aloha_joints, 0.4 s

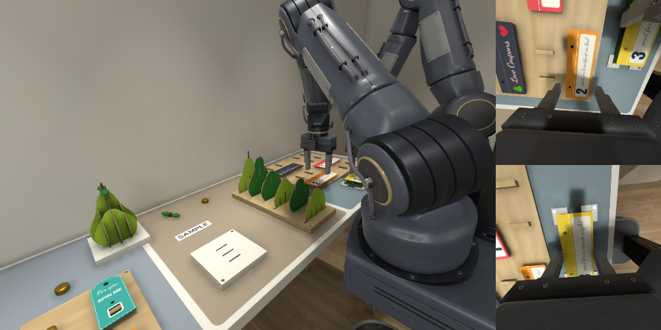R joints -25 24 -37 137 -15 21 -85, 298 -244 25, 0 0 -100, -100 0 0, 58. L joints -35 56 11 88 -30 54 -25, 400 -117 56, 0 0 -100, -100 -1 0, 67. Torso joints 505. Base. Camera -4 543 343, 72 -61 -32, -66 -74 -8
[-0.619, 0.983, 0.196, 1.543, -0.525, 0.944, -0.431, 0.61, -0.439, 0.421, -0.654, 2.388, -0.269, 0.360, -1.489, 0.53, 0.505, 0.000, 0.000, 0.000]

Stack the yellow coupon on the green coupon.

[-0.620, 0.983, 0.196, 1.543, -0.525, 0.944, -0.431, 0.61, -0.412, 0.446, -0.639, 2.391, -0.264, 0.328, -1.497, 0.44, 0.505, 0.000, 0.000, 0.000]
